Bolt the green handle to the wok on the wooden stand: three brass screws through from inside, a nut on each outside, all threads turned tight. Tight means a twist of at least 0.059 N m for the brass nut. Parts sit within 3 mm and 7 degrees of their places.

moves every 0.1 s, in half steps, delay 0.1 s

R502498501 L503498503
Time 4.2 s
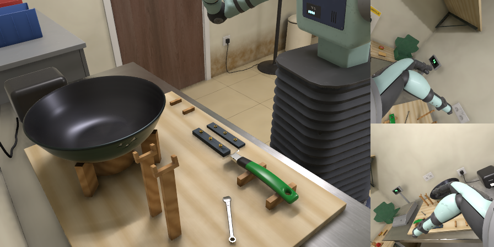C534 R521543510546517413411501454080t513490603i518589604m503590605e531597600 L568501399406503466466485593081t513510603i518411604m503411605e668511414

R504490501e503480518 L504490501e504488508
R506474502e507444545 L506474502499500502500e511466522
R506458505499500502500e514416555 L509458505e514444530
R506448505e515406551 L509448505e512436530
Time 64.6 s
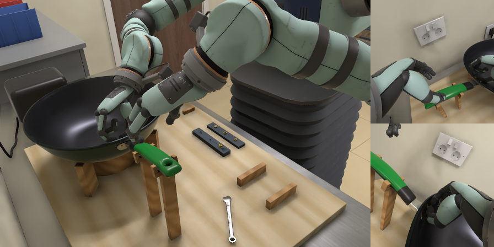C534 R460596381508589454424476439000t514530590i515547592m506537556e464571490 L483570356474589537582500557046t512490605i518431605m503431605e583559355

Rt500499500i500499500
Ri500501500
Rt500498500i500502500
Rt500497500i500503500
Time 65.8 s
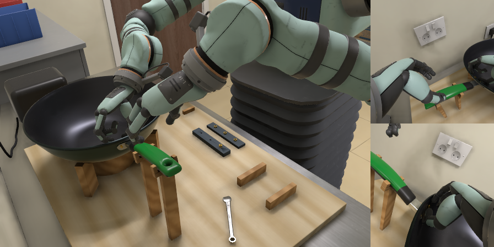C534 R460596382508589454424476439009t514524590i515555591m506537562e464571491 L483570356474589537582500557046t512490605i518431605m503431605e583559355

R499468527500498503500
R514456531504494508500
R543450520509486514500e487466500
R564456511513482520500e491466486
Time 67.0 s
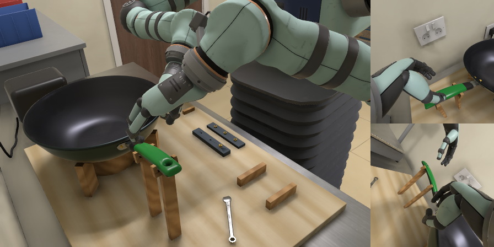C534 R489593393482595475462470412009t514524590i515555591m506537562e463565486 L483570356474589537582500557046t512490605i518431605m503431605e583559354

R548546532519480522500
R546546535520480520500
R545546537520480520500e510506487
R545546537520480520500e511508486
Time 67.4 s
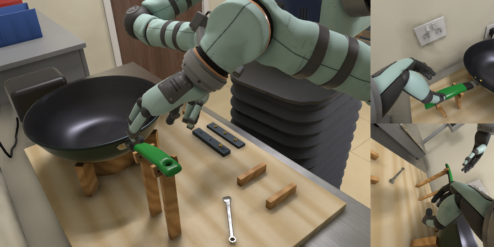C534 R498602399471594484479477405009t514524590i515555591m506537562e465568484 L483570356474589537582500557046t512490605i518431605m503431605e583559354

R545548537520480520500e514514485
R544550538520480520500e514516485
R542548540518478519500
R536542538516482515500
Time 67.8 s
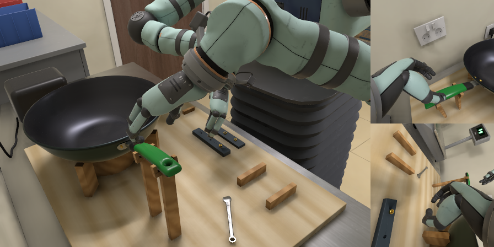C534 R509615408457590493499491400009t514524590i515555591m506537562e469572480 L483570356474589537582500557046t512490605i518431605m503431605e583559355

R527530531513486513500
R515516519508492509500
R508504509
hold
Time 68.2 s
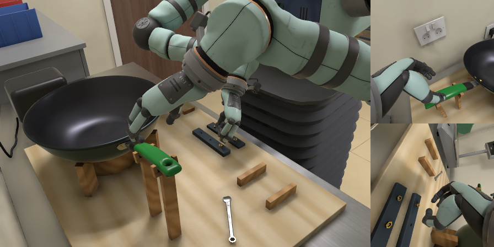C534 R513621414450586495509500400009t514524590i515555591m506537562e471575479 L483570356474589537582500557046t512490605i518431605m503431605e583559355

hold
hold
R499512502501500498500
R499526502
R499526502
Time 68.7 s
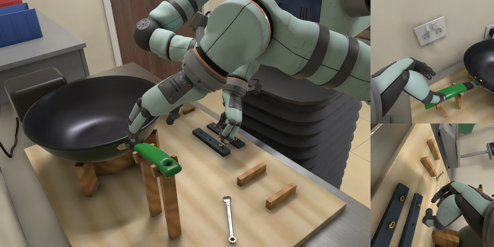C534 R513624414450587496508501400009t514524590i515555591m506537562e472576480 L483570356474589537582500557046t512490605i518431605m503431605e583559355

R500522503
R500516503
R502508501e498496499
R502502501
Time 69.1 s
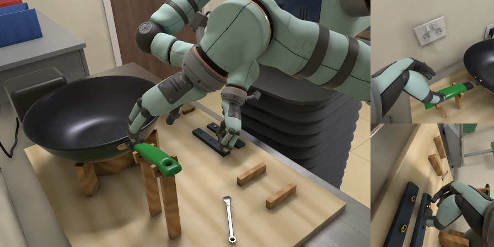C534 R513628414450587496508500400009t514524590i515555591m506537562e472577480 L483570356474589537582500557046t512490605i518431605m503431605e583559355

hold
hold
Rt500505500i500496500
hold
Rt501504500
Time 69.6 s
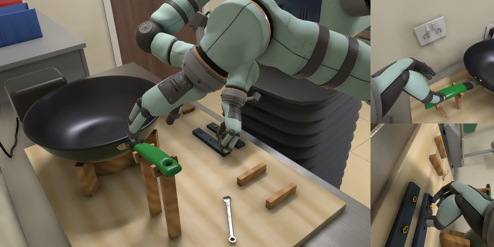C534 R513629414450587496508500400008t514525590i515554591m506537562e472577480 L483570356474589537582500557046t512490605i518431605m503431605e583558355

Ri501496500
Ri501496500
Rt500499500i500496500
Rt500496500i500496500
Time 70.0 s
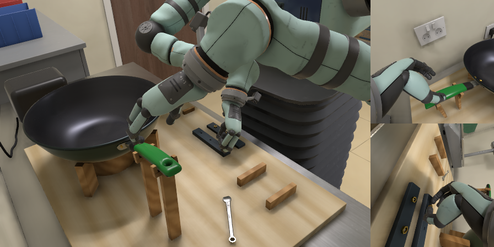C534 R513629414450587496508500400001t515529590i516550591m506537562e472577480 L483570356474589537582500557046t512490605i518431605m503431605e583558355

Ri500496500
Ri500496500
R499500504i500496500
Ri500496500
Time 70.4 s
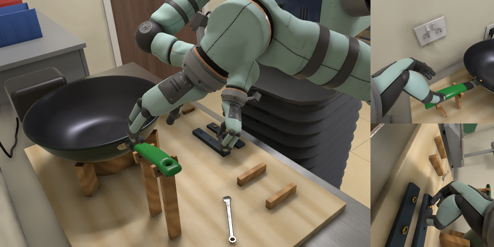C534 R513629414450587496508500400003t515526590i516547591m506537562e472577480 L483570356474589537582500557046t512490605i518431605m503431605e583558355

Rt500503499i500499499
Rt501505498i501497498m500500497
hold
Rt500503499
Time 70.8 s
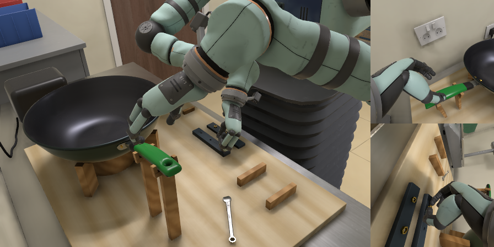C534 R513629413450587496508500400001t515527590i516546591m506537562e472577480 L483570355474589537582500557046t512490605i518431605m503431605e583558355

Rt500502500m500500497
Ri500496499
Rm500500497
Rm500500497
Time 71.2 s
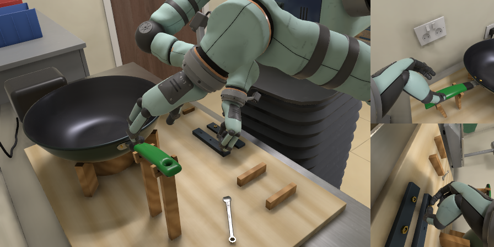C534 R513629414450587496508500400001t515528590i516546591m506537558e472577480 L483570356474589537582500557046t512490605i518431605m503431605e583558355

hold
hold
R499498504
R499494504
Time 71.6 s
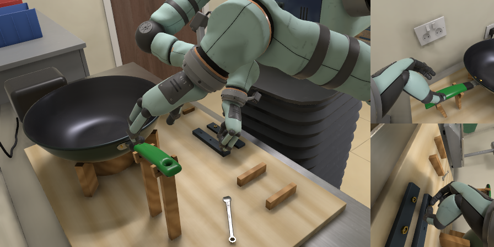C534 R513629414450587496508500400001t515528590i516546591m506537555e472577480 L483570356474589537582500557046t512490605i518431605m503431605e583558355

R499492504i501496498
R499488504
R500482503
R499476502498500499500t500503499i501494497
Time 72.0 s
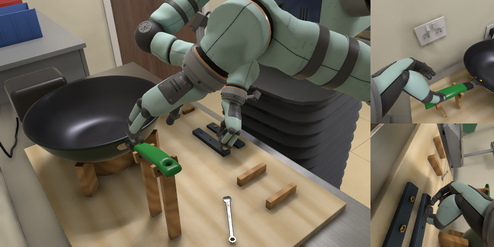C534 R513627414450587496508500400000t515529590i516545592m506537555e472577480 L483570356474589537582500557046t512490605i518431605m503431605e583558355

R492466494494504495500t500503499i500497499m500500499
R482456484489508491500i500498500
R471448473483512487500t500503500i500498500e480474510
R461442465478516483500e476470515
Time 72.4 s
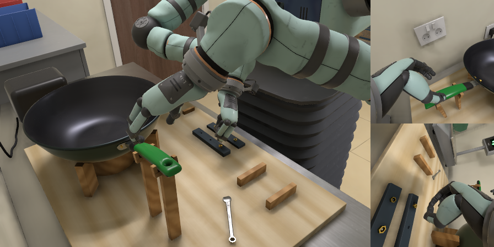C534 R510619411455589493504494400000t515531589i516541590m506537554e470574481 L483570356474589537582500557046t512490605i518431605m503431605e583558355

R458438463477518480500
R473456477484512488500i500499500
R489480494m500500502
hold
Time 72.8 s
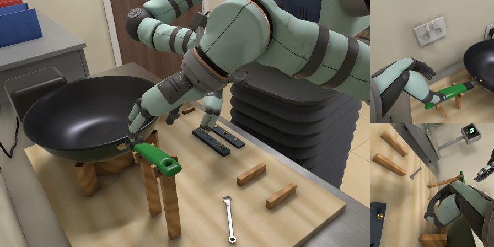C534 R504609404464592485492481402000t515532590i516541591m506537554e466569483 L483570356474589537582500557046t512490605i518431605m503431605e583558355

Rm500500503
hold
hold
R505502506503498502500t500501500i500501500m500500501
R515512514506496505500t500497500i499506500m499500502
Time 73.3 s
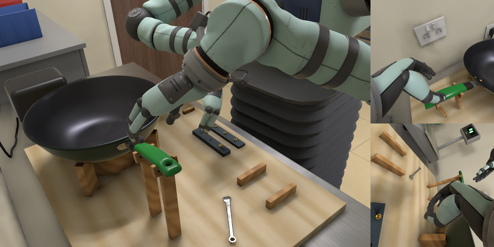C534 R503609404463592485493481402000t515532590i516541591m506537557e466569484 L483570356474589537582500557046t512490605i518431605m503431605e583558355

R525524524511490511500t500493501i499511501m499501503
R533536533518486516500i499511500m499501503
R537542534519486515500m500500502
R536544532517488513500i499504500m500500502
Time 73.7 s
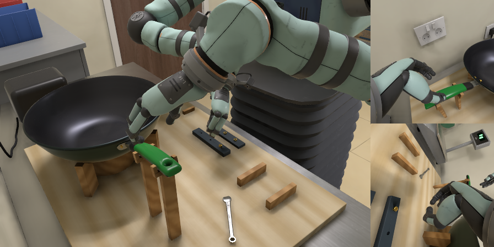C534 R508615409457590490501490401005t515527591i515551592m505538559e468571482 L483570356474589537582500557046t512490605i518431605m503431605e583558355

R525540524513490513500t500499500e514514488
R512536514m500500501e509510494
R505530506503498502500
R502524504m500499501
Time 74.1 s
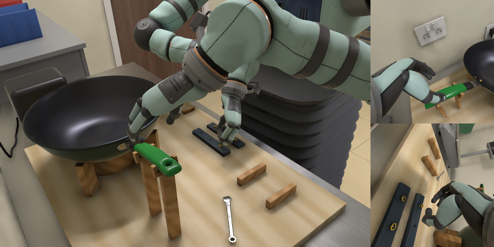C534 R513625414450586495508499400009t515525591i515555592m505537561e472576479 L483570356474589537582500557046t512490605i518431605m503431605e583558355

R500514503
R500508503
hold
hold
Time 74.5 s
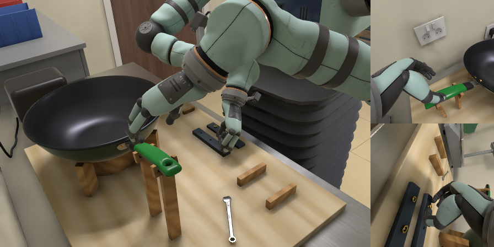C534 R513629414450586496509500400008t515525591i515555592m505537562e472577480 L483570356474589537582500557046t512490605i518431605m503431605e583558355

Rt500503500i500496500
Rt500504500i500495500
Rt500504500
Ri501495500
Ri501495500
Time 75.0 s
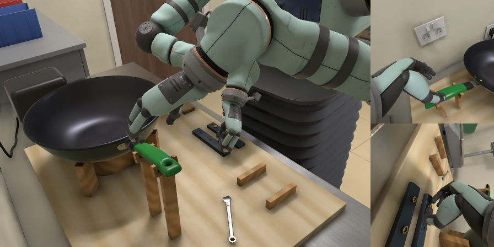C534 R513629413450586496509500400003t514528591i515552592m505536562e472577480 L483570356474589537582500557046t512490605i518431605m503431605e583558355

Rt500501500i501495500
Rt500496500i500495500
Ri500495500
Ri500495500
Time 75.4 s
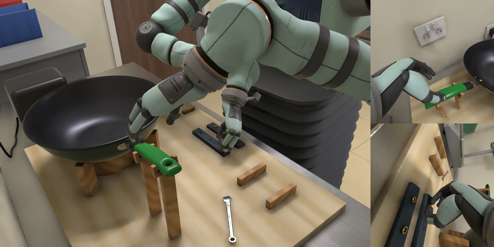C534 R513628414450586496509500400002t514527591i515548592m505536562e472577480 L483570356474589537582500557046t512490605i518431605m503431605e583558355

Rt500500499i500498500
Rt501504499i501497498m500500499
Rt501505498i501496497m500500497
hold
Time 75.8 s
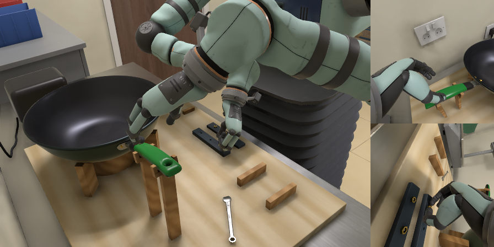C534 R513629414450586496509500400001t515527590i516546591m505536561e472577480 L483570356474589537582500557046t512490605i518431605m503431605e583559355

Rt500503499m500500497
Rm500500497
hold
Rm500500497
